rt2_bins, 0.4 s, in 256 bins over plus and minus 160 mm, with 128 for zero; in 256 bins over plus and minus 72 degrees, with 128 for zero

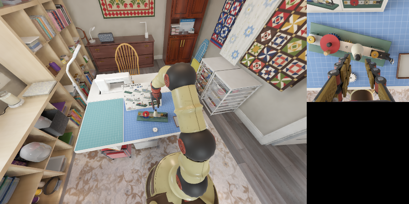R 621 -18 201, -1 -1 -100, -6 -100 1, 32. Camera 54 171 988, 61 -18 -77, -28 -96 0

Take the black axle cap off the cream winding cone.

0 129 130 126 128 128 128 193
